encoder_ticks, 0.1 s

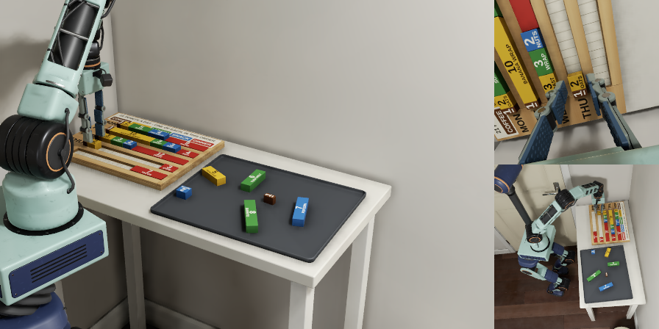R joints -21 42 34 93 -27 54 -38, 409 378 63, -1 0 -100, -98 -22 1, 35. Torso joints 303. Base. Camera -548 -1069 845, 65 60 -46, 69 -73 1
1807,2527,2432,3101,1741,2662,1612,35,303,0,0,2048

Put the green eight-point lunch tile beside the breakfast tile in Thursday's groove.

1839,2494,2432,3142,1756,2650,1615,36,303,0,0,2048
